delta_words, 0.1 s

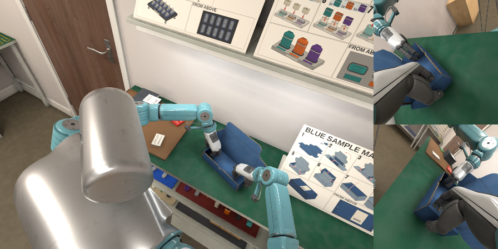R 263 883 464, 8 99 8, -60 -2 80, 33, tips 15 23 124, 21 71 125, 4 72 125. L 141 891 620, -3 98 22, -59 -19 78, 4, tips 16 -38 123, 20 -57 124, 5 -56 123. Base. Camera 1741, 3 75 66, 100 -3 0

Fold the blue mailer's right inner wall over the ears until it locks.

R right 1 down 4 near 2 tipnear 3 tipright 2 close 11t501507499i500495500m500495500 L right 0 tipaway 0 close 4t501477490i500509497m500509495 B500500500
